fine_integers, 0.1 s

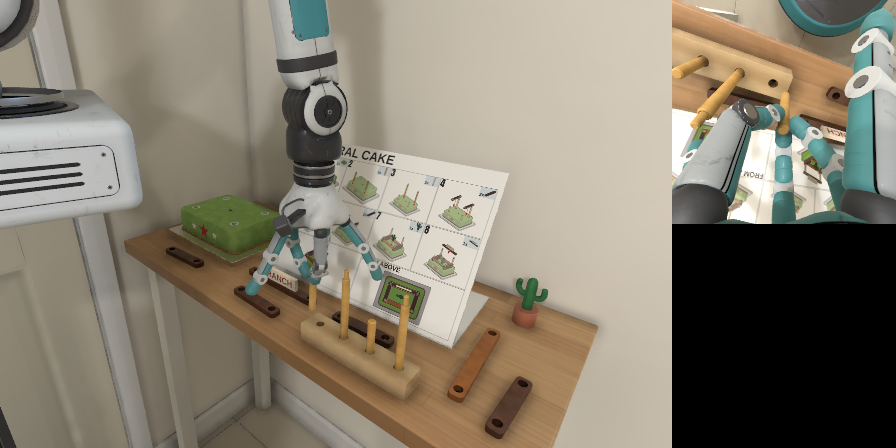R 401 -10 939, 0 0 -100, 31 95 0, 8, tips 0 -12 146, 97 -32 142, 7 9 147, -7 9 147, -95 -31 142. Base. Camera 118 -485 1257, 52 76 -39, 83 -55 3
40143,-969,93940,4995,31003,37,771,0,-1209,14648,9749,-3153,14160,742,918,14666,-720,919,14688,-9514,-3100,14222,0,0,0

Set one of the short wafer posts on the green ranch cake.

39695,3641,94764,5131,30990,25,0,0,-665,14282,10186,-3284,13806,347,467,14384,-352,472,14387,-9317,-3055,14337,-6,-23,0
